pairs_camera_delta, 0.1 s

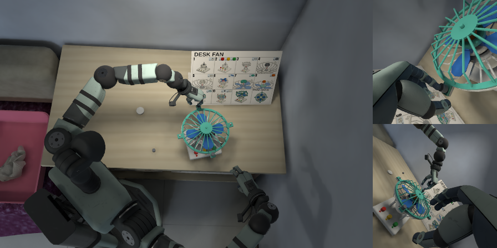R 190 210 1295, -21 0 98, -34 -94 -7, 52, tips 13 7 105, 20 72 105, 6 72 105, -8 34 55. L 37 -92 1530, -5 36 93, -99 -12 -1, 12, tips 12 -22 104, 13 -57 105, 5 -36 62, -8 -34 55. Base. Camera 1580, 5 -36 -93

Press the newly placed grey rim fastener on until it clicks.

R: position x=+0 y=+0 z=+0 rotation rx=+0.0 ry=+0.1 rz=+0.0 grip=-1 thumb thumb_x=+0 thumb_y=+0 thumb_z=+0 index index_x=+0 index_y=+0 index_z=+0 middle middle_x=+0 middle_y=+0 middle_z=+0 ring ring_x=+0 ring_y=+0 ring_z=-1 | L: position x=+0 y=+1 z=+4 grip=-1 thumb thumb_x=+0 thumb_y=+0 thumb_z=+0 index index_x=+0 index_y=+1 index_z=+0 middle middle_x=+0 middle_y=+0 middle_z=+0 ring ring_x=+0 ring_y=+0 ring_z=+0 | base forward=+0 left=+0 turn_left=+0.0
